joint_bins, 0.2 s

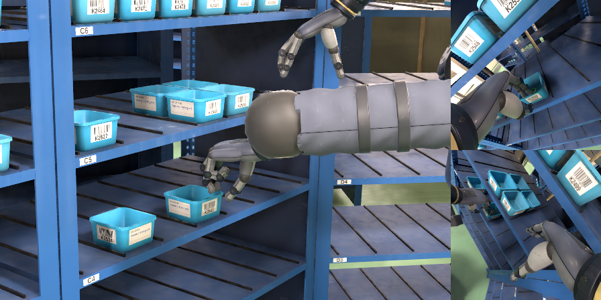R joints 29 136 -16 134 114 -43 31, 369 -351 1055, 0 0 -100, 100 0 0, 96, tips 15 -12 123, 21 106 124, 4 106 125, -13 107 122, -28 104 102. L joints 85 5 -102 100 24 -69 91, 528 -153 849, 30 -15 -94, -87 37 -33, 20, tips 15 -29 124, 24 -64 126, 7 -64 125, -10 -40 66, -21 -39 59. Torso joints 596. Camera 341 1218 1263, 13 -96 -24, -99 -13 2

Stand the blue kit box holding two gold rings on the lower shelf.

128 128 128 128 129 127 127 255 128 128 128 128 128 128 128 128 128 128 128 128 128 128 128 129 136 126 158 124 107 138 54 128 128 128 128 128 128 128 128 128 128 128 128 128 128 128 127
